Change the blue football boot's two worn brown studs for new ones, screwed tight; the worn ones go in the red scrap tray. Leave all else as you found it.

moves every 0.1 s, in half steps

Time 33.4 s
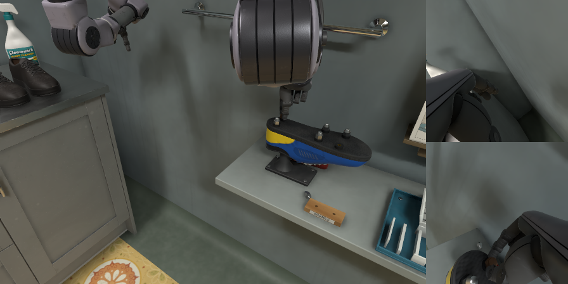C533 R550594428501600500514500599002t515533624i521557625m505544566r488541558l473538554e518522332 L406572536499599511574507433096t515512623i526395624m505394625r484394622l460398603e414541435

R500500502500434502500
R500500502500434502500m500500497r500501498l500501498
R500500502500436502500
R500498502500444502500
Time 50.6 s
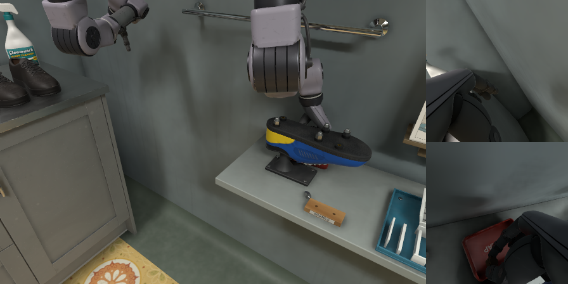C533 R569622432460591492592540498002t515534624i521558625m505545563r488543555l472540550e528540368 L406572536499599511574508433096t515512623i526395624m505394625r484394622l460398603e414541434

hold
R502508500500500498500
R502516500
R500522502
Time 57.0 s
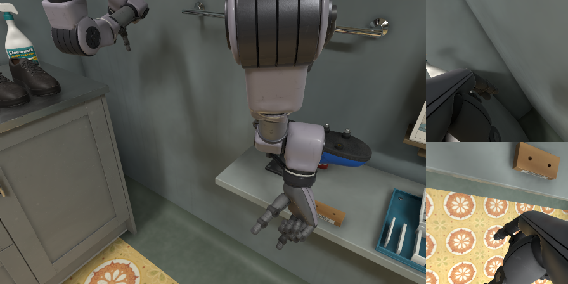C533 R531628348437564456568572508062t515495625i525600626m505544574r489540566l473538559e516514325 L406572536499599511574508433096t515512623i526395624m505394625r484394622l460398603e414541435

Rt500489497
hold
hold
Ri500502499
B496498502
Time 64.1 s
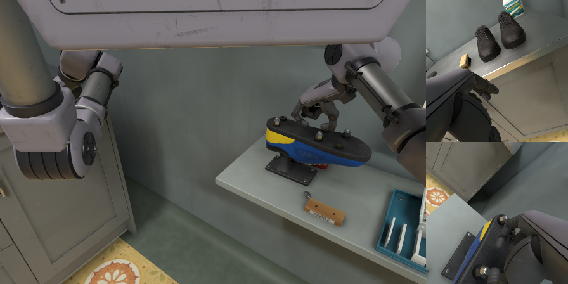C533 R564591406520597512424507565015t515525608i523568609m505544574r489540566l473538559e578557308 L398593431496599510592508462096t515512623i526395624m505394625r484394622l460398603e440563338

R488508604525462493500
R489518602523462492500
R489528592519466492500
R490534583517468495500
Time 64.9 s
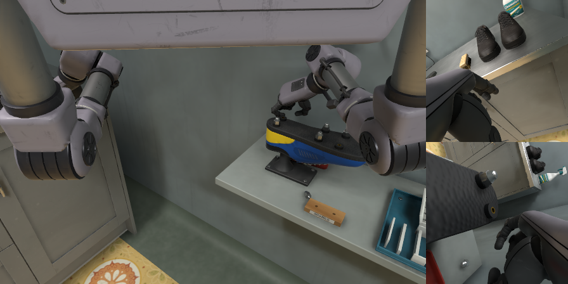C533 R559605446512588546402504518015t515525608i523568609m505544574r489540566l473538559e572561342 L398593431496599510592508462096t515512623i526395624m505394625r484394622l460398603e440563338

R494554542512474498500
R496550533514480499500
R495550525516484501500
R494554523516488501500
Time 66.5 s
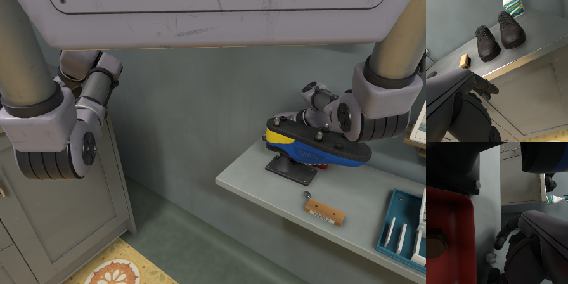C533 R555634458500576565400501499015t515525608i523568609m505544574r489540566l473538559e569558358 L398593431496599510592508462096t515512623i526395624m505394625r484394622l460398603e440563338

R500508500
hold
R500502500
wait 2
Rt500501500i500499500
Rt500504500i500496500
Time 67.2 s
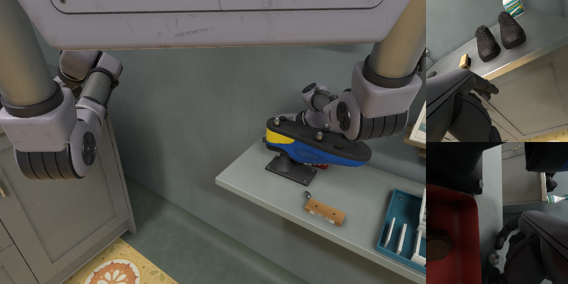C533 R555635458500576565400501499014t515526608i523567609m505544574r489540566l473538559e569558359 L398593431496599510592508462096t515512623i526395624m505394625r484394622l460398603e440563338

hold
Rt500503500i500496500
Rt500502500i500496500
Rt500502500i500496500
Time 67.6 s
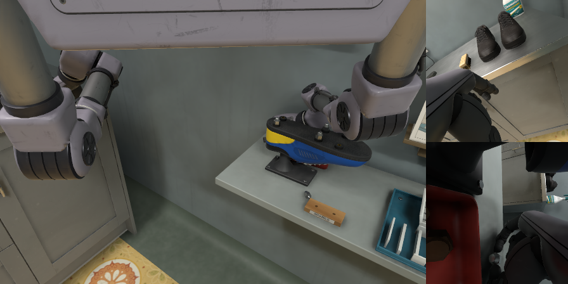C533 R555635458500576565400501499008t515530608i522562609m505544574r489540566l473538559e569558359 L398593431496599510592508462096t515512623i526395624m505394625r484394622l460398603e440563338

Rt500502500i500496500
Rt500503500i500496500
Rt500501499i500498499m500500499
Rt501504497i500496497m500500497r500500497l500500498
Rt501507496i499493496
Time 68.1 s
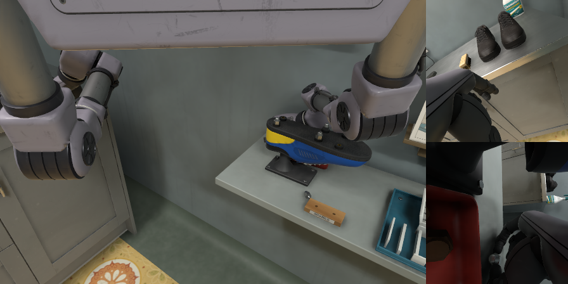C533 R555635458500576565400501499006t515531608i522559609m505544573r489540565l473538559e569558359 L398593431496599510592508462096t515512623i526395624m505394625r484394622l460398603e440563338

Rt501504498i500497498m500500497r500500497l500500497
Rt501503499i500497499m500500497r500500497
Rt501503500m500500497l500500498
Ri500496499m500500497r500500497l500500498
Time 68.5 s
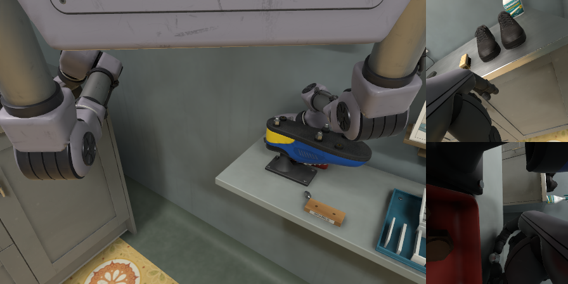C533 R555635458500576565400501499005t516532607i522559609m505544569r489540561l473538556e569558359 L398593431496599510592508462096t515512623i526395624m505394625r484394622l460398603e440563338

R500498500t500504499m500500497r500501497l500500498
R500494500
R500490500m500500497r500501498l500501498
R500488500
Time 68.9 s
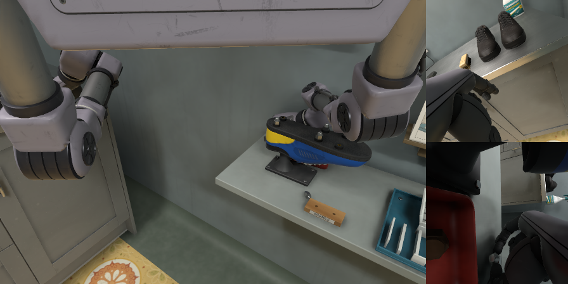C533 R555634458500576565400501499005t515532608i522559609m505544566r488541558l473538553e569558358 L398593431496599510592508462096t515512623i526395624m505394625r484394622l460398603e440563338

R500486500
R500484500
R500490500i500495498m500501499r500501499l500501499
R500496500
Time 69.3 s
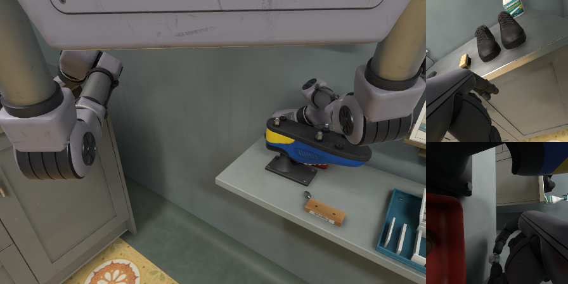C533 R555631458500576565400501499005t515532608i522559609m505544564r488542557l473539552e569559357 L398593431496599510592508462096t515512623i526395624m505394625r484394622l460398603e440563338

hold
hold
R498476500498500498500
R496452501495500495500
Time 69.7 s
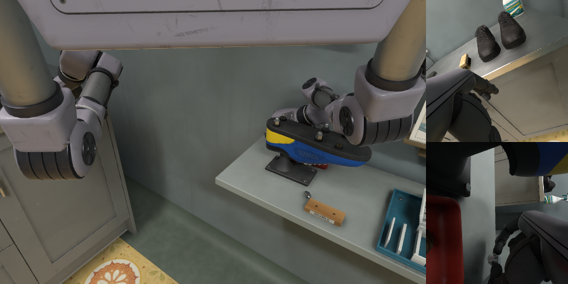C533 R555629458501576565400501499005t515532608i522558609m505545563r488543556l472539552e569559356 L398593431496599510592508462096t515512623i526395624m505394625r484394622l460398603e440563338

R492444502489504496500
R488446500483510497500t502506498i500495497l500501500
R489452498484516501500t502507498i500494497
R491458494485522507500
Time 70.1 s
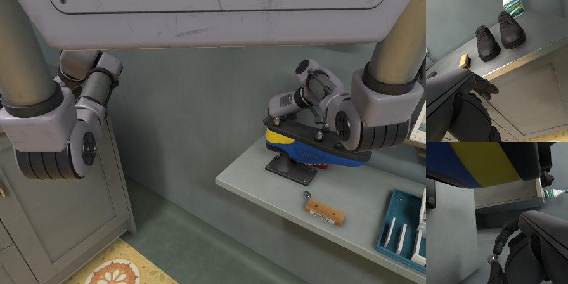C533 R553617458506582557400503506005t515532608i522558609m505545563r488543556l472540552e566560353 L398593431496599510592508462096t515512623i526395624m505394625r484394622l460398603e440563338

R492462489487528515500t501508497i499492496l500500499
R492456489486536523500t501505498i499495497m500500499
R495454483484544534500t501504499
R497454476482550542500t502505498
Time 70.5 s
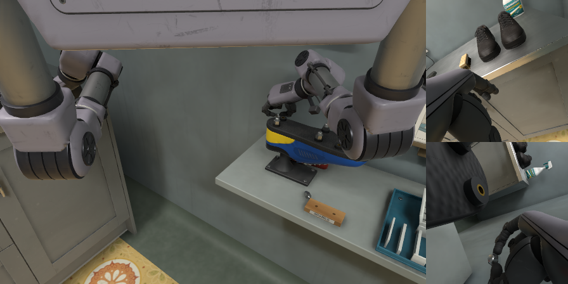C533 R552608454505589545406489532004t515532608i522558609m505545563r488543556l472540551e567562347 L398593431496599510592508462096t515512623i526395624m505394625r484394622l460398603e440563338

R499454472477552549500t502507498i500494497
R501456471475552552500t502508497i500493496
R503462471472550554500t502509497i500492496
R505466471470546555500t502510496i499491495
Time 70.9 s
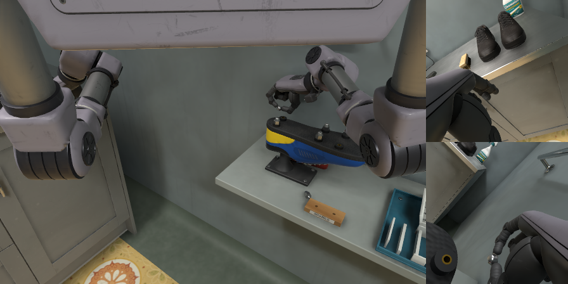C533 R551599447484594529435468569004t515532608i522558609m505545562r488543556l472540551e573562338 L398593431496599510592507462096t515512623i526395624m505394625r484394622l460398603e440563338

R505470471467544551500
R504474469461542552500i499490494
R502480469459540551500
R500486469456538547500
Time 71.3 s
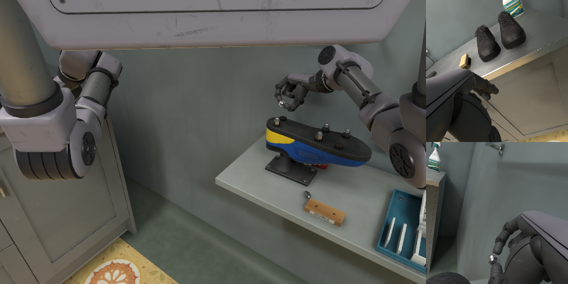C533 R551593440455588512473474593004t515532608i522558609m505545562r488543556l472540551e580560331 L398593431496599510592507462096t515512623i526395624m505394625r484394622l460398603e440563338

R498490468451538544500
R498494468447536541500
R498496470444532535500
R499500472445530531500
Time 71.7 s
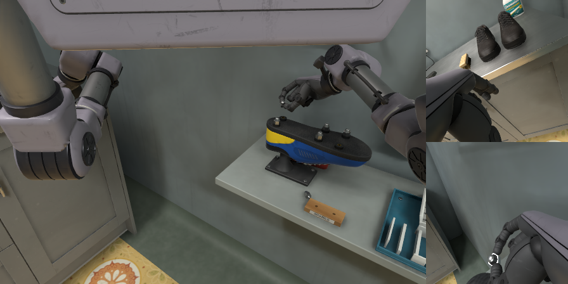C533 R549591432431572495503509600004t515532608i522558609m505545562r488543556l472540551e584559328 L398593431496599510592507462096t515512623i526395624m505394625r484394622l460398603e440563338

R500502478452524524500
R498508480456520517500
R500518490471512510500
R499526494485506505500t502507497i499493496
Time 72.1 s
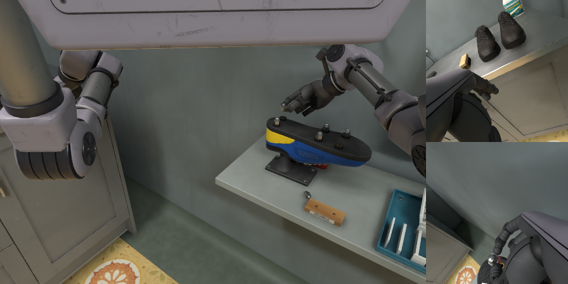C533 R549592428421560486514540591004t515532608i522558609m505545562r488543556l472540551e585558329 L398593431496599510592508462096t515512623i526395624m505394625r484394622l460398603e440563338

R500518498t502506498i499494497r500501499
R500506500498500500500t502504498i500495497
Rm500500501
Rr500499501l500500501
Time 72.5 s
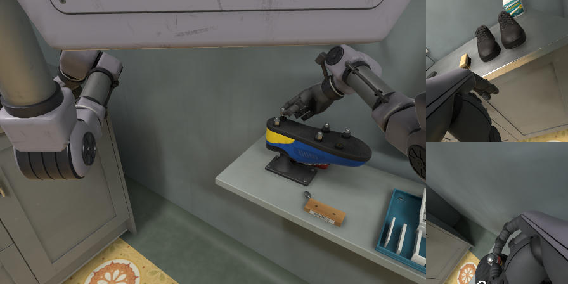C533 R549595427420558485514542589005t515532608i522558609m505545563r488543555l472540551e585559329 L398593431496599510592508462096t515512623i526395624m505394625r484394622l460398603e440563338

hold
R500500500502500502500
R502500500505500505500
R502502500508500509500
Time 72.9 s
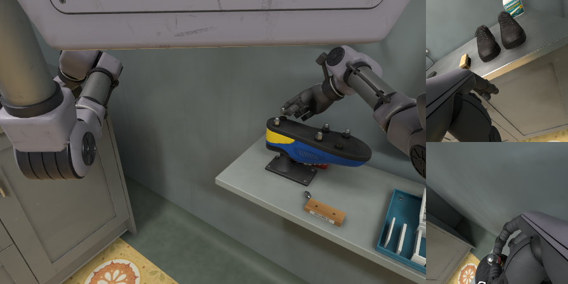C533 R549594427419557486514541590005t515532608i522558609m505545563r488542556l472540551e586558329 L398593431496599510592508462096t515512623i526395624m505394625r484394622l460398603e440563338

R502502500508500511500
R502502500506500511500
R502500500505500507500
R502504500
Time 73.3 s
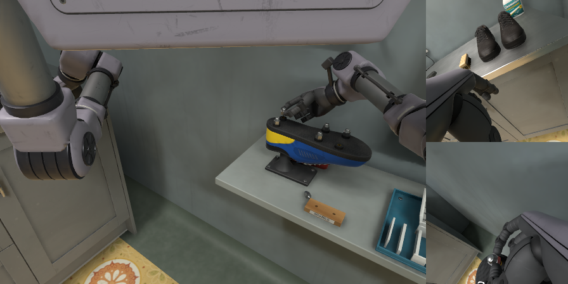C533 R549595427415552489511537592005t515532608i522558609m505545563r488542556l472540551e589557327 L398593431496599510592508462096t515512623i526395624m505394625r484394622l460398603e440563338

R500508500
hold
hold
hold
hold
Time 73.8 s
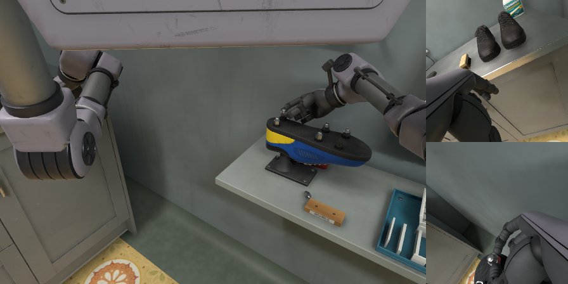C533 R549596427415552489511537592005t515532608i522558609m505545563r488542556l472540551e589557327 L398593431496599510592508462096t515512623i526395624m505394625r484394622l460398603e440563338

R500502500
hold
hold
R500502500
hold
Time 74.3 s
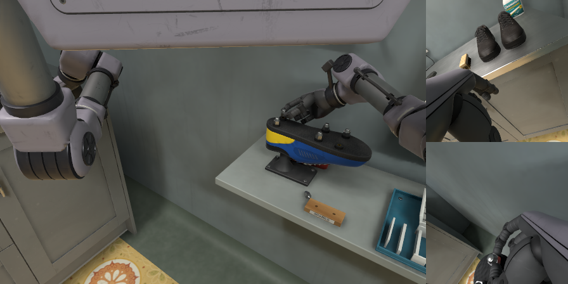C533 R549596427415552489511537592005t515532608i522558609m505545563r488542556l472540551e588557327 L398593431496599510592508462096t515512623i526395624m505394625r484394622l460398603e440563338

hold
hold
R502502500
hold
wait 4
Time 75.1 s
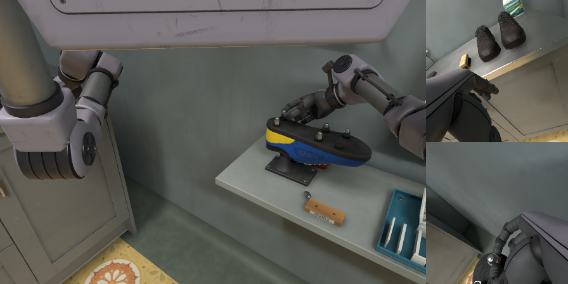C533 R549596427415552489511537592005t515532608i522558609m505545563r488542556l472540551e589557327 L398593431496599510592508462096t515512623i526395624m505394625r484394622l460398603e440563338

hold
R498498500
R498496500
hold
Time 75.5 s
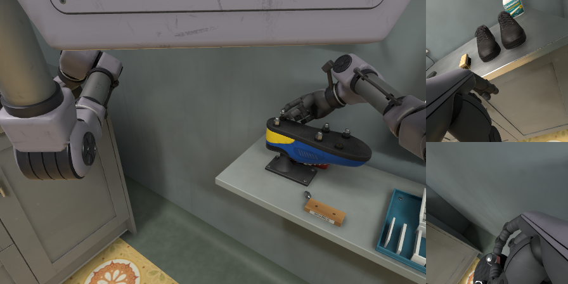C533 R549596427415552489511537592005t515532608i522558609m505545563r488542556l472540551e588557327 L398593431496599510592508462096t515512623i526395624m505394625r484394622l460398603e440563338

hold
hold
R500502500
hold
R500502500500500502500
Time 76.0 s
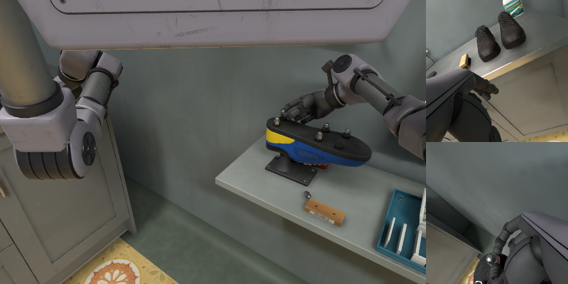C533 R549596427415552489511537592005t515532608i522558609m505545563r488542556l472540551e588557327 L398593431496599510592508462096t515512623i526395624m505394625r484394622l460398603e440563338

hold
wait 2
R500502500
hold
hold
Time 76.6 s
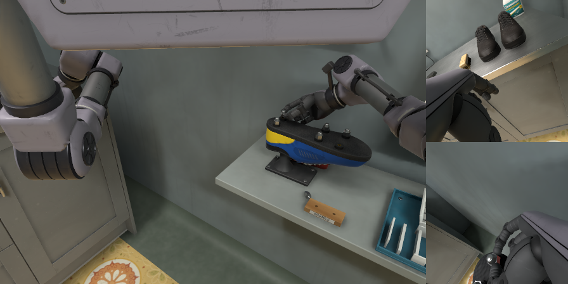C533 R549597427415551489511537592005t515532608i522558609m505545563r488542556l472540551e589557327 L398593431496599510592508462096t515512623i526395624m505394625r484394622l460398603e440563338

hold
R500500500501500506500
R500498500501500516500
R502498500501500516500
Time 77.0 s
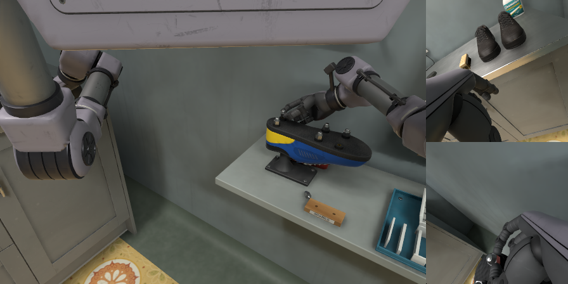C533 R549596428412547489508537592005t515532608i522558609m505545563r488542556l472540551e590556327 L398593431496599510592508462096t515512623i526395624m505394625r484394622l460398603e440563338

R500500498502500508500
Rt501506498i499494497
Rt501507498
Rt501508497i499492496
